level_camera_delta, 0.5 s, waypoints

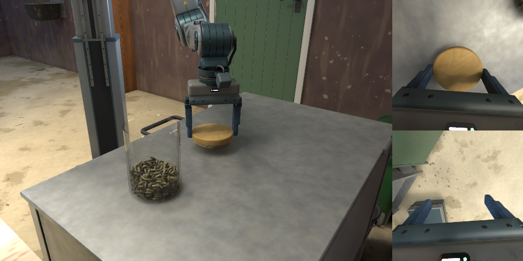R -775 147 434, 0 100 0, -100 0 -10, 110. L 38 307 673, 0 100 -1, -100 0 -10, 97. Camera 353, 0 41 91, 100 0 0

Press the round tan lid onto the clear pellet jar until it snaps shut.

R500500500500500500500 L454365430493500498490
